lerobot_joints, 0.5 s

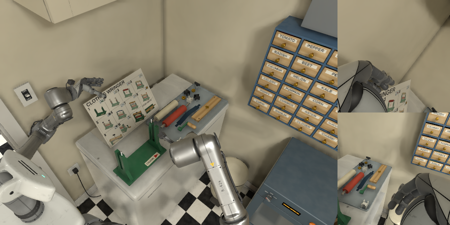R joints 50 82 0 117 -93 98 -112, 488 -303 364, 10 36 -93, 96 -29 -1, 45, tips 14 20 134, 26 81 135, 7 81 136, -11 43 71. L joints 51 40 -16 136 27 -105 123, 635 185 375, 62 -65 -44, -70 -72 7, 104, tips 9 10 133, 25 -112 135, 6 -113 135, -11 -113 131. Torso joints 679. Base. Camera -3 -480 1124, 62 29 -73, 44 -90 1
{"right_j1.pos": 49.8, "right_j2.pos": 81.9, "right_j3.pos": 0.2, "right_j4.pos": 117.0, "right_j5.pos": -92.9, "right_j6.pos": 97.6, "right_j7.pos": -112.3, "right_grip.pos": 43, "right_thumb_x.pos": 13.6, "right_thumb_y.pos": 20.3, "right_thumb_z.pos": 134.0, "right_index_x.pos": 25.9, "right_index_y.pos": 80.9, "right_index_z.pos": 135.3, "right_middle_x.pos": 6.7, "right_middle_y.pos": 81.2, "right_middle_z.pos": 135.5, "right_ring_x.pos": -10.8, "right_ring_y.pos": 43.4, "right_ring_z.pos": 71.1, "left_j1.pos": 51.2, "left_j2.pos": 39.6, "left_j3.pos": -15.6, "left_j4.pos": 136.3, "left_j5.pos": 26.9, "left_j6.pos": -105.5, "left_j7.pos": 122.8, "left_grip.pos": 100, "left_thumb_x.pos": 8.8, "left_thumb_y.pos": 9.9, "left_thumb_z.pos": 133.1, "left_index_x.pos": 24.9, "left_index_y.pos": -112.5, "left_index_z.pos": 134.8, "left_middle_x.pos": 6.5, "left_middle_y.pos": -112.5, "left_middle_z.pos": 135.3, "left_ring_x.pos": -11.4, "left_ring_y.pos": -113.2, "left_ring_z.pos": 131.3, "t1.pos": 679.0, "forward.pos": 0.0, "left.pos": 0.0, "turn_left.pos": 0.0}

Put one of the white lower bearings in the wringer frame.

{"right_j1.pos": 49.5, "right_j2.pos": 82.0, "right_j3.pos": 0.4, "right_j4.pos": 117.0, "right_j5.pos": -92.9, "right_j6.pos": 97.6, "right_j7.pos": -112.4, "right_grip.pos": 43, "right_thumb_x.pos": 13.6, "right_thumb_y.pos": 20.0, "right_thumb_z.pos": 134.0, "right_index_x.pos": 25.9, "right_index_y.pos": 81.1, "right_index_z.pos": 135.4, "right_middle_x.pos": 6.6, "right_middle_y.pos": 81.4, "right_middle_z.pos": 135.6, "right_ring_x.pos": -10.0, "right_ring_y.pos": 43.4, "right_ring_z.pos": 71.2, "left_j1.pos": 51.3, "left_j2.pos": 39.6, "left_j3.pos": -15.7, "left_j4.pos": 136.3, "left_j5.pos": 26.9, "left_j6.pos": -105.6, "left_j7.pos": 122.8, "left_grip.pos": 100, "left_thumb_x.pos": 8.8, "left_thumb_y.pos": 9.9, "left_thumb_z.pos": 133.1, "left_index_x.pos": 24.9, "left_index_y.pos": -112.5, "left_index_z.pos": 134.8, "left_middle_x.pos": 6.5, "left_middle_y.pos": -112.5, "left_middle_z.pos": 135.3, "left_ring_x.pos": -11.4, "left_ring_y.pos": -113.2, "left_ring_z.pos": 131.3, "t1.pos": 679.0, "forward.pos": -12.9, "left.pos": -67.5, "turn_left.pos": 7.0}
